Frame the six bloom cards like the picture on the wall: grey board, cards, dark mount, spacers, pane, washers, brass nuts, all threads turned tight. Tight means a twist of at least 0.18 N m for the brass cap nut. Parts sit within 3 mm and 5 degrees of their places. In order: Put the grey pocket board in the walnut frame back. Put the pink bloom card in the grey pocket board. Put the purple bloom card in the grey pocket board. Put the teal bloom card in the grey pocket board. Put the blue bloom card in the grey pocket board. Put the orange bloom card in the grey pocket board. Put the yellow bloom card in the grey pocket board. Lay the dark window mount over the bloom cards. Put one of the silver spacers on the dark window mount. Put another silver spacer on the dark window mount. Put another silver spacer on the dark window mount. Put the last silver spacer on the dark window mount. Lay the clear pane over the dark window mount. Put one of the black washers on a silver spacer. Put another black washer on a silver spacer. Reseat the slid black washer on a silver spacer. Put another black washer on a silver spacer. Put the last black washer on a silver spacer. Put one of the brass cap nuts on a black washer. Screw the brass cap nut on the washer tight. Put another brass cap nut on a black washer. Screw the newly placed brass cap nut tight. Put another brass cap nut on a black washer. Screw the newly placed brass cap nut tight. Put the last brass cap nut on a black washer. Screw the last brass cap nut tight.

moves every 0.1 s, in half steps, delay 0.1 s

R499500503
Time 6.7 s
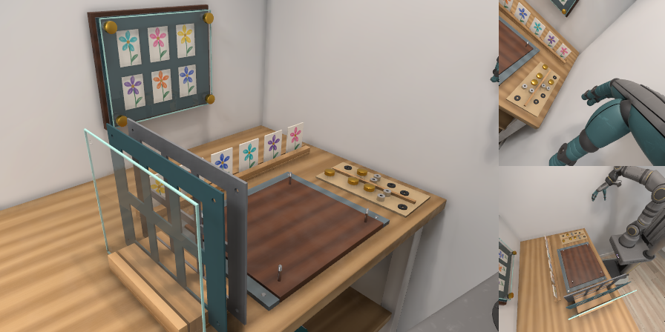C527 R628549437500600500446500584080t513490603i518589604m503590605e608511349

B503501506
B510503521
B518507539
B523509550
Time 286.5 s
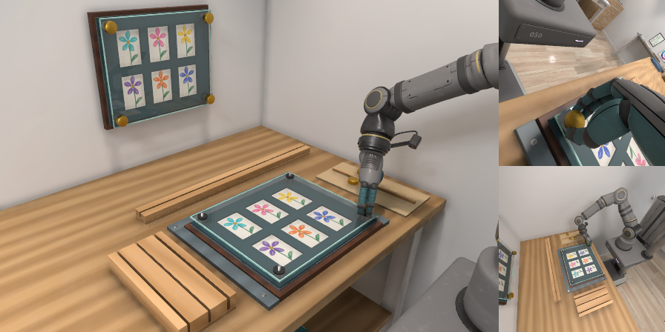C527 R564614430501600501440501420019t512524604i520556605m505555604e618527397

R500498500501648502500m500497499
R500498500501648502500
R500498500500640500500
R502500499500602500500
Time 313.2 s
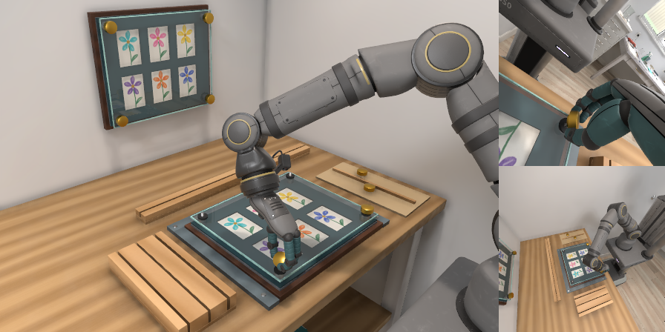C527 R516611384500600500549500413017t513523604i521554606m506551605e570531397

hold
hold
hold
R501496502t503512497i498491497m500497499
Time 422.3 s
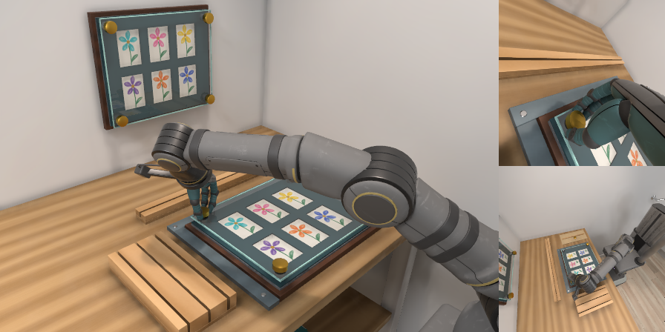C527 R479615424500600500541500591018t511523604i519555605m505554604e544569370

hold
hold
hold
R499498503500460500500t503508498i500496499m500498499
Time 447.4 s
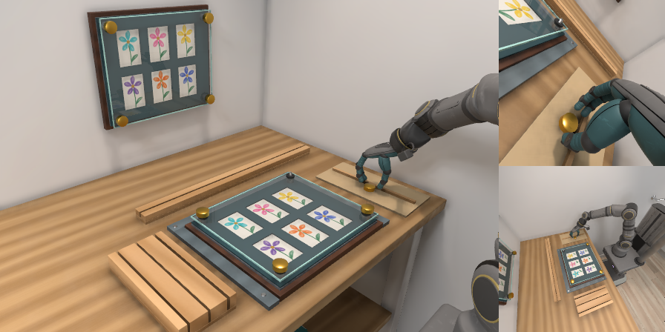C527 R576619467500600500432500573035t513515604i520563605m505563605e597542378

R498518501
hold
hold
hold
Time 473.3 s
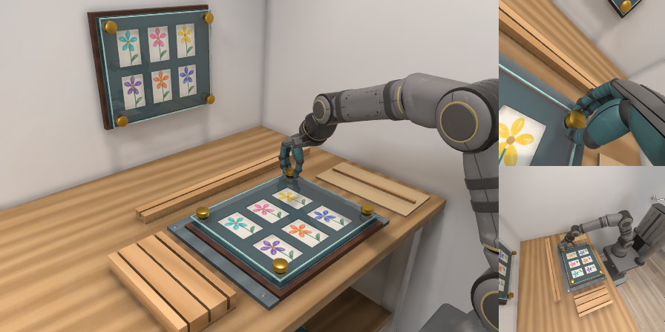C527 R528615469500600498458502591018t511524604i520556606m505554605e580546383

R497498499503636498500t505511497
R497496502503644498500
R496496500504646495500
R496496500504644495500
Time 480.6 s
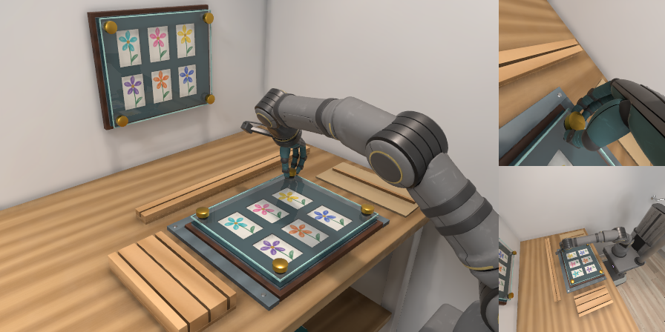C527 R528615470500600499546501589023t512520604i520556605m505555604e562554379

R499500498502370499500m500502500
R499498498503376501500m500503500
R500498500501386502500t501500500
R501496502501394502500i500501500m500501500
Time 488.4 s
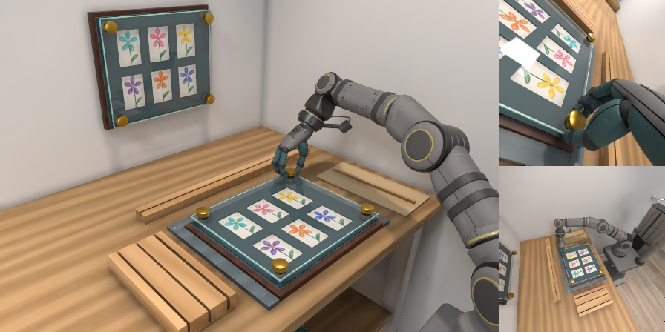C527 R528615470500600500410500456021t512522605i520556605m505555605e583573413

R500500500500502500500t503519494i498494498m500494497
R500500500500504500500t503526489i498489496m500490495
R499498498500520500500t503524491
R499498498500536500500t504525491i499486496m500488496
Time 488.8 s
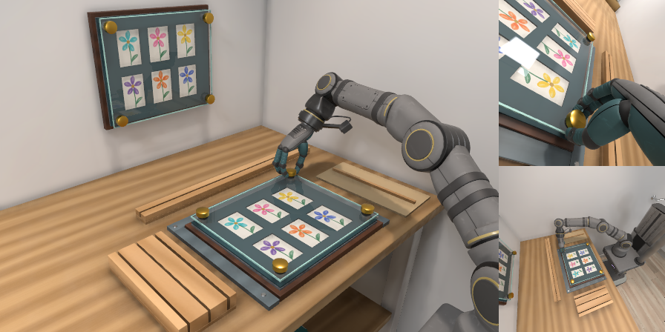C527 R528615470500600500410500457018t512524604i520556605m505555604e583572413

R499498498500550500500t504525490
R499498498500558500500i498488496m499489496
R501498497500562500500
R502498499500562500500
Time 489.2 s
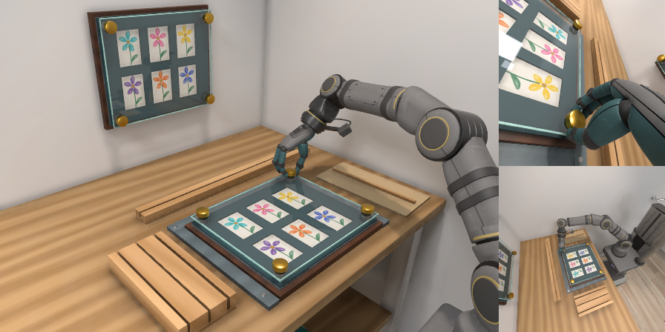C527 R528615470500600500402500482017t511524604i520554605m505553604e588561406

R502498499500562500500
R500498500500562500500
R499498498500564500500
R499498498500564500500t506526490i498488496
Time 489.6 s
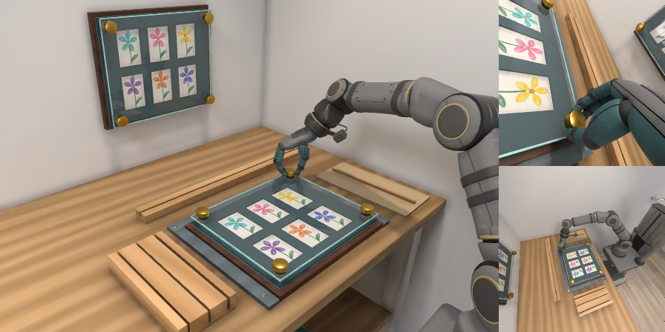C527 R528615470500600500401500517017t511524604i520555605m505553604e589553398

R499498498500562500500
R499498498501562502500
R499498498501562502500
R499498498500562500500
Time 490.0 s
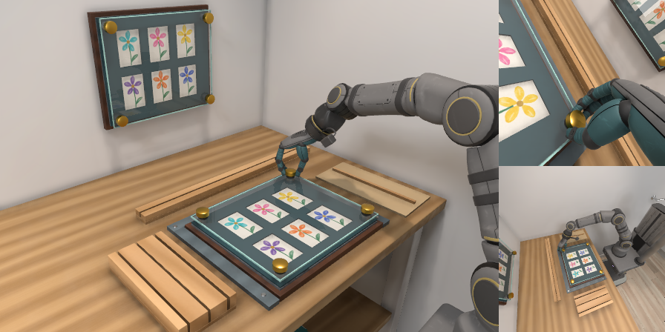C527 R528615470500600500413500550017t511524604i520555605m505553604e587549391

R497498499500562500500
R497498499500562500500
R497498499500562500500
R497498499500562500500
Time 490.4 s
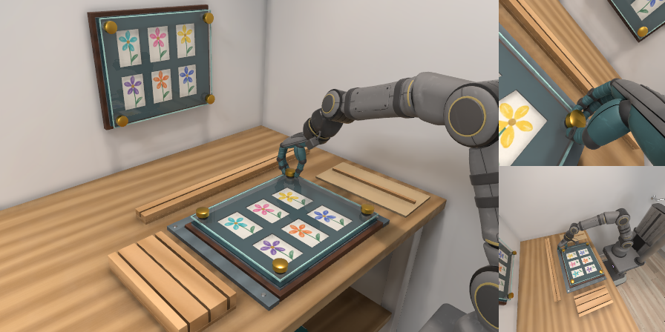C527 R528615469500600500435500576017t511524604i520555605m505553604e583546385

R497498499502562499500
R498498501503562501500
R498498501503562501500
R498498501502560499500
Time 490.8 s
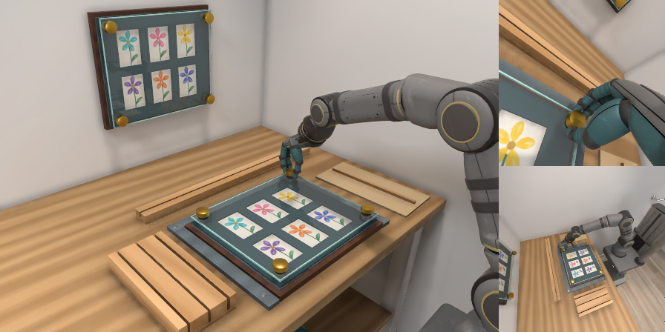C527 R528615469500600500461500592017t511524604i520555605m505553604e579546382

R498498501502544499500
hold
hold
hold
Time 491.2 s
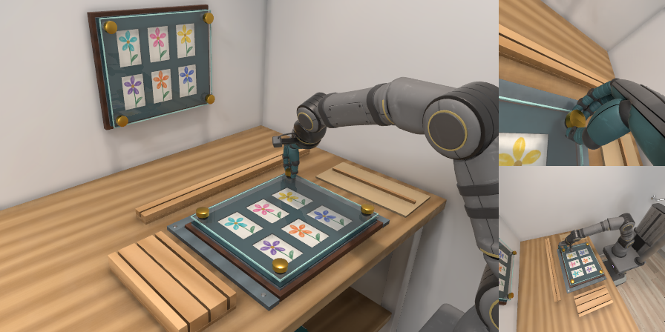C527 R528615469500600500486500599017t512524604i520555605m505553604e574547379

hold
hold
R498498501500512500500
R498498501500524500500
R498498501500534500500
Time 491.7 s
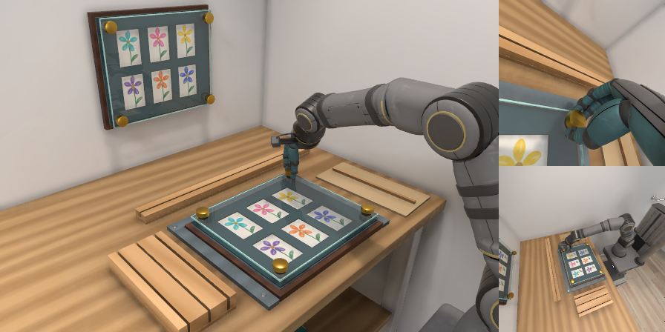C527 R528615469500600500490500600017t512524604i520555605m505553604e573547379

R498498501500536500500
R498498501500528500500
hold
hold
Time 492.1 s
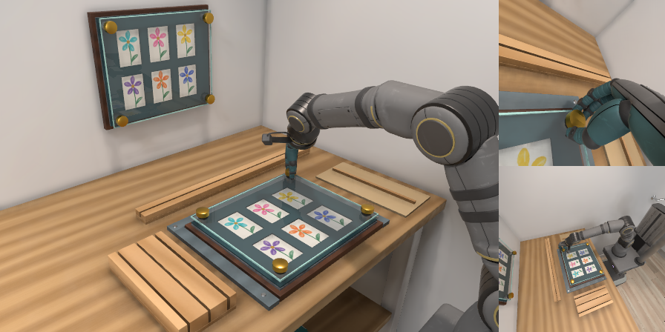C527 R528615469500600500506500600017t512524604i520555605m505553604e570549378

hold
hold
R498498501500512500500
R498498501500524500500
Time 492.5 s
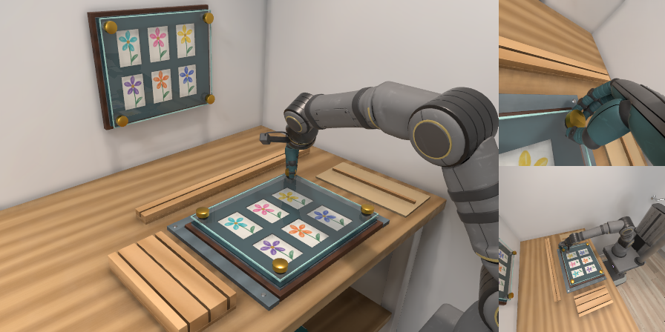C527 R528615469500600500511500599017t512524604i520555605m505553604e569549378

R498498501500534500500
R498498501500536500500
R498498501500528500500
hold
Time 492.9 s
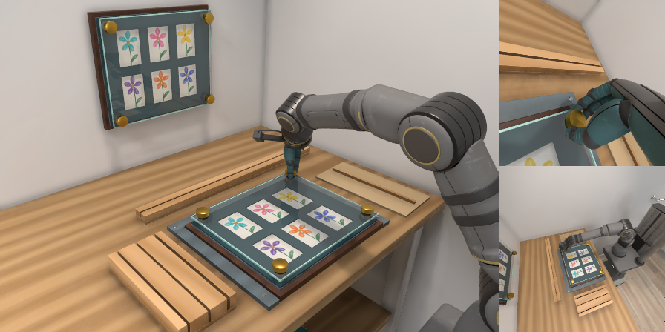C527 R528615469500600500528500596017t511524604i520555605m505553604e565551379

hold
hold
hold
R499498503500518500500
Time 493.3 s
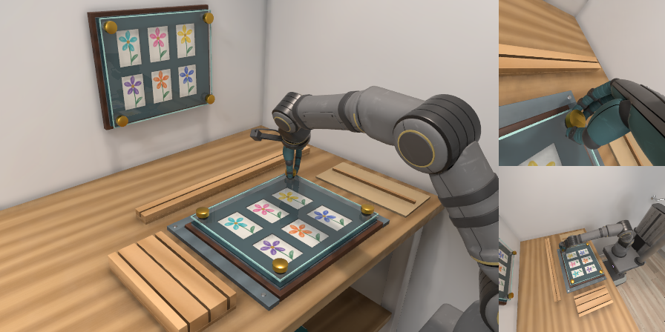C527 R528615469500600500531500595017t511524604i520555605m505553604e565552379

R498498501500534500500
R498498501500534500500
hold
R498498501500510500500
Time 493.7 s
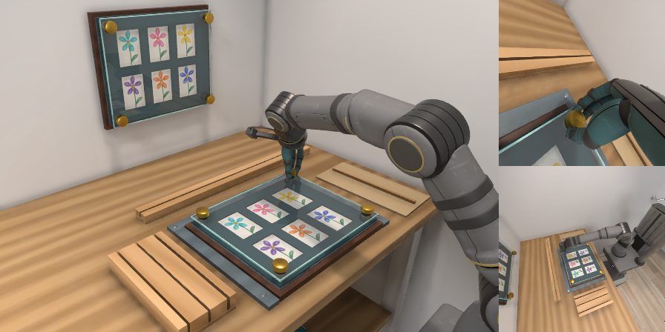C527 R528615469500600500545500589017t511525604i520555605m505553604e561554380

hold
Rt507525490i499487496
hold
R499498503t503513496i499493498m500495498
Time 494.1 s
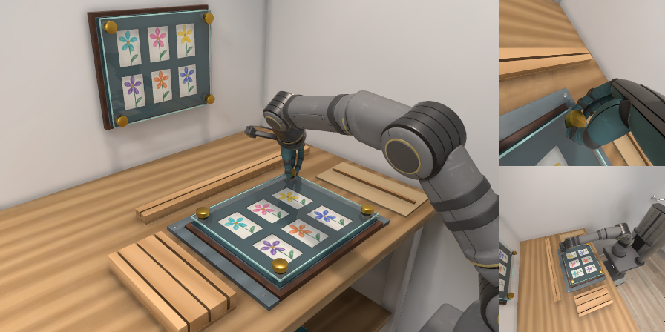C527 R528615469500600500547500588017t512524604i521555605m505553604e561555380

Rt499500500i499500500m500499500
Rt499499500i499501500m500501500
Rt500499500i499502500m500502500
R500500500500484500500t500499500i500502500m500502500
R501500502500458500500t501498500i500503500m500502500
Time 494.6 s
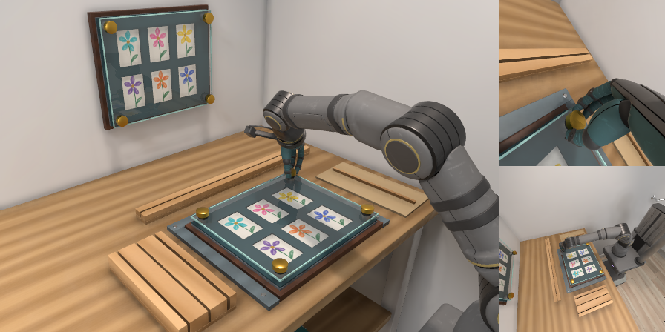C527 R528615469500600500547500588022t511522604i519557605m505556605e561555380

R501500502500434500500m500503500
R501498502500420500500i500500499m500502500
R500498500502428499500t501498500i500499500
R501498502502454499500t501499500i500500501
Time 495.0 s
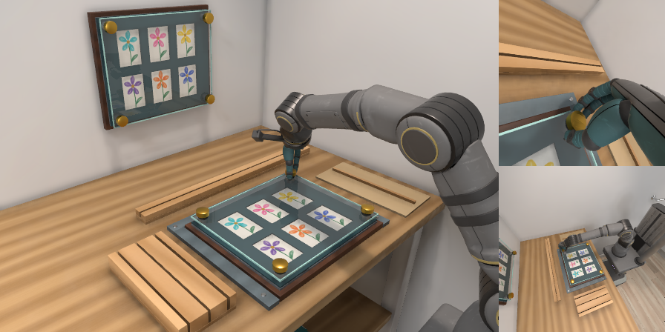C527 R528615469500600500519500598026t511520604i520559605m505558605e567550379

Ri500501501m501501500
R501498502
hold
hold
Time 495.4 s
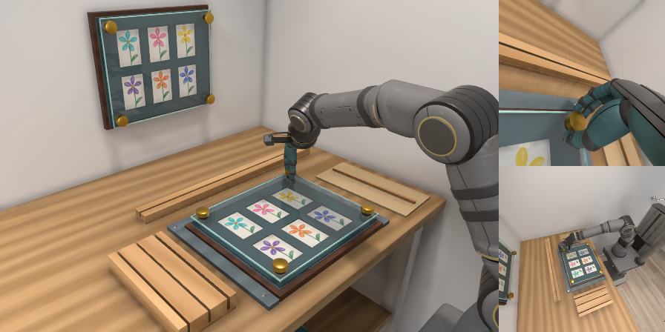C527 R528615470500600501499499600027t512519604i520559606m505559605e571548379

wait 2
Rt500505500i500494500m500495500
Rt500511500m500489500
Ri500494499
Rt501501500i500498500m500500499
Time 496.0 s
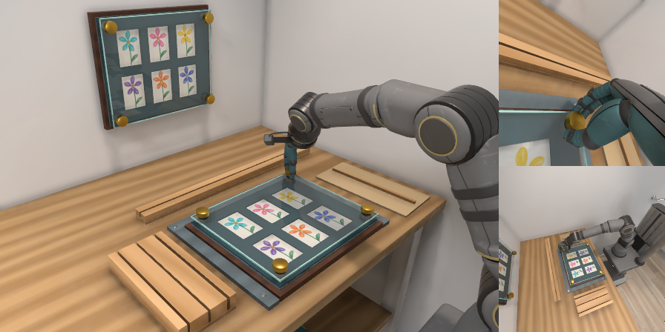C527 R528615469500600500499500600021t512522605i520556606m506556605e571548379

Rt501511496i499493498m499496497
R500502500498504501500t502522492i499489497m499491495
R500500500500516500500t503528488i498485495m499487494
R501500502500530500500
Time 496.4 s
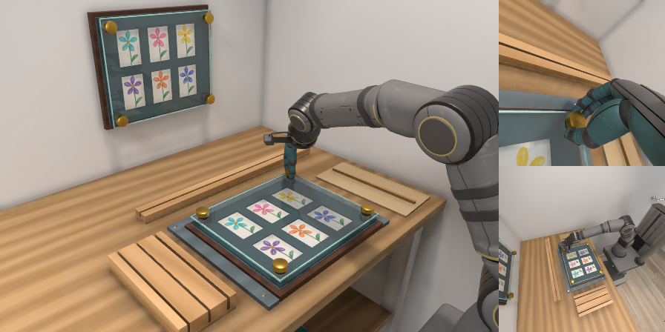C527 R528615469500600500502500600018t512524604i520554606m505555605e571548379

R501500502500540500500t503527489i497485495m499486494
R501500502500546500500
R503500501500548500500
R503500501500548500500
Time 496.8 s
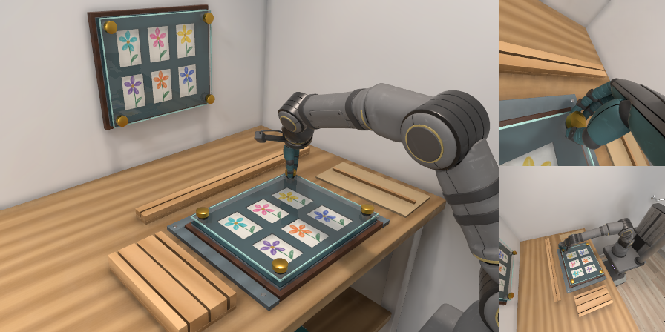C527 R528615469500600500522500598017t511524604i520554606m504554605e567550379

R503500501500548500500
R502500499500546500500
R502500499500534500500
hold
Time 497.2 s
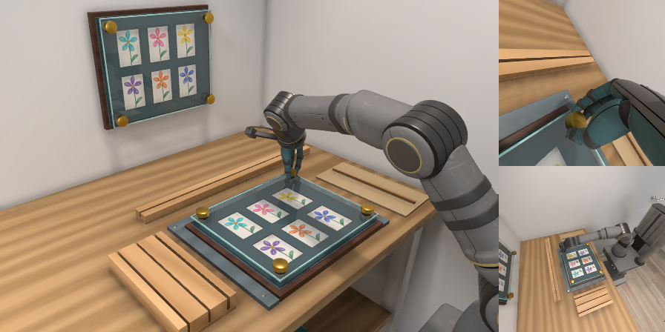C527 R528615469500600500546500589017t511524604i520554606m504554605e562554380

hold
hold
Rt507527489i497485494
hold
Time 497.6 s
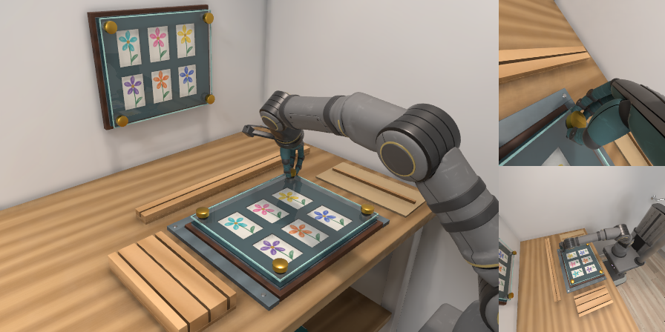C527 R528615469500600500551500586017t510524604i520554606m504554605e560556381

R503500501500506500500
R503500501500518500500
R503500501500530500500
R503500501498536501500
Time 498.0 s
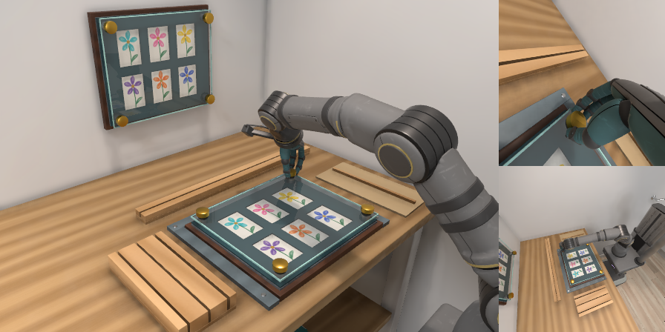C527 R528615469500600501557499582017t511524604i520554605m504554605e559558381

R502500499498532501500
hold
R502500499500510500500
hold
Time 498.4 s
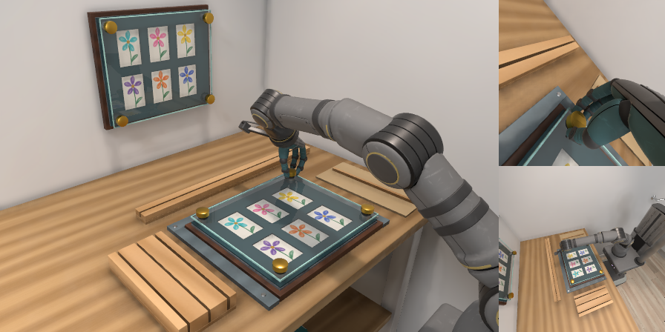C527 R528615469500600500568500573017t511524604i520554605m504554605e556561384

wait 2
Rt505521492i498488496m501490496
Rt502507498i499496499m500497499
Rt500499500i500501500m500501500
R502500499498494501500t500499500i500502500
R502500499498468501500t500499500m500502500
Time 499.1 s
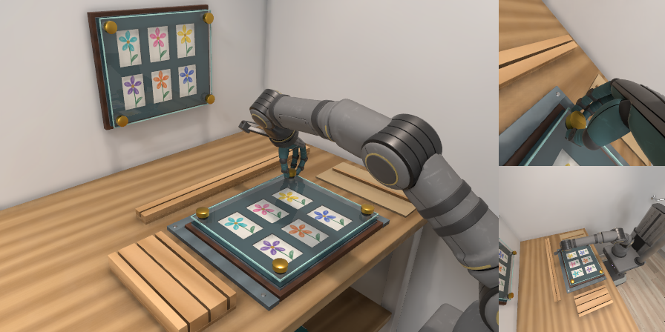C527 R528615469500600500568500573021t510522604i521556606m504555605e556561384

R500498500500440500500t500499500i499502500m500502500
R500498500500418500500t500497500i499503500m500504500
R501498502500412500500t500497500i499503500
R501498502500434500500i500502500m500501500
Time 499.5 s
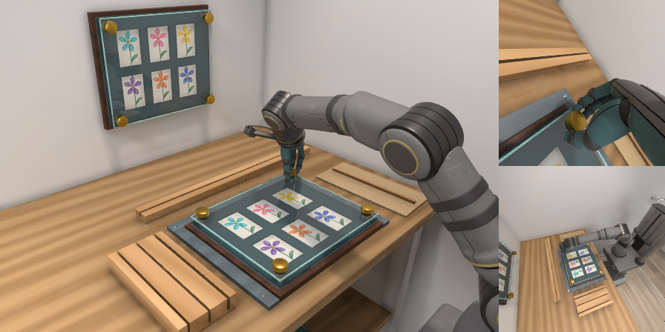C527 R528615469500600500536500593027t510519604i520559606m504559605e563553380

Rt501499500
Rt502500500m501500500
R500500500500496500500
hold
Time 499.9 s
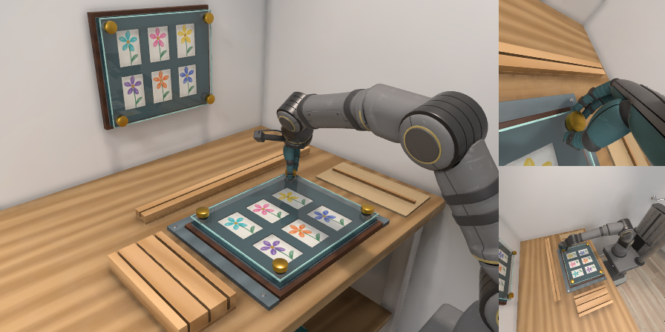C527 R528615469500600500521500598028t512518604i520560606m505559605e567551379

hold
Rt501505500i500493499m501495500
Rt500511500i500489499m501490500
Rt501504500i500498500m500499500
R501500502t501511497i499495499m499497498
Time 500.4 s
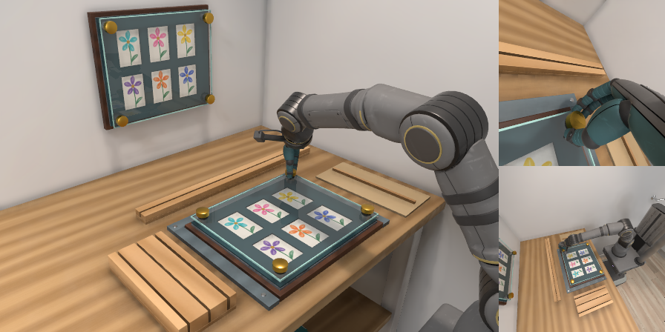C527 R528615469500600500521500598020t512522605i520555606m506555606e567551379

R501500502500502500500t503522491i498491496m499492495
R501500502500504500500t503526489i498487495m499489495
R501498502500518500500
R501498502500532500500t504526490i498486496m500488496
R501498502500544500500
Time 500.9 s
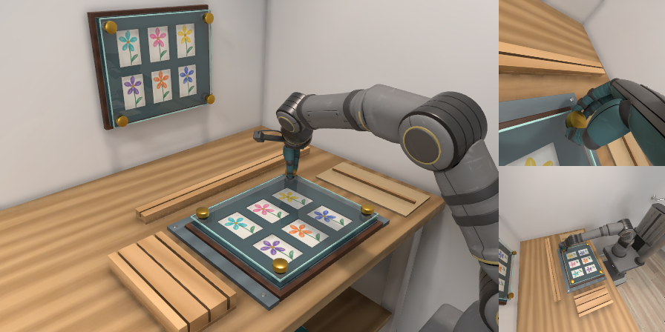C527 R528615469500600500526500597018t511524604i520555605m504555604e565552379

R501498502500550500500
R503500501500552500500
R503500501500550500500
R503500501500538500500t509526489m499487494
